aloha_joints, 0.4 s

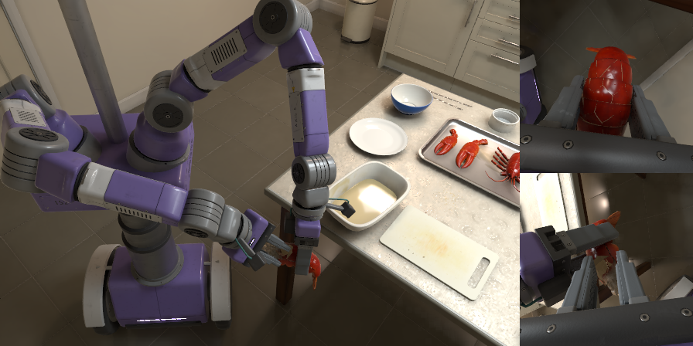R joints -29 81 43 65 139 -37 29, 356 405 213, -10 63 -77, 60 -58 -55, 26. L joints 90 28 47 117 143 -22 61, 337 461 150, 34 -9 -94, 93 -9 35, 53. Torso joints 244. Camera 809 344 930, -69 3 -72, 5 100 0
[1.566, 0.481, 0.812, 2.048, 2.501, -0.385, 1.069, 0.57, -0.501, 1.418, 0.748, 1.137, 2.431, -0.647, 0.511, 0.28, 0.244]

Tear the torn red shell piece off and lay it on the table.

[1.568, 0.481, 0.814, 2.047, 2.502, -0.387, 1.068, 0.47, -0.513, 1.441, 0.745, 1.114, 2.426, -0.641, 0.509, 0.28, 0.244]
